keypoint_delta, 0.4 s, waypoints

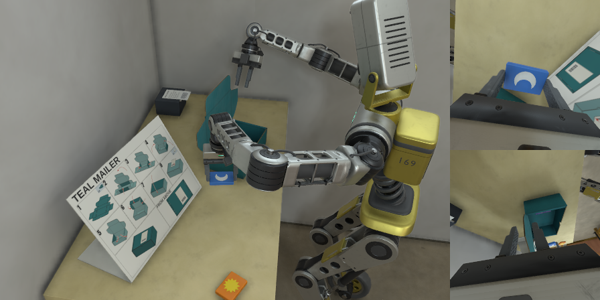R 69 762 1409, -22 87 -45, 91 1 -42, 30. L -11 859 958, 1 100 0, -100 1 -3, 77. Base. Camera 960, 0 62 79, 100 0 0

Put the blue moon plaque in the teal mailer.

R500500500 L539489645509500533490501471
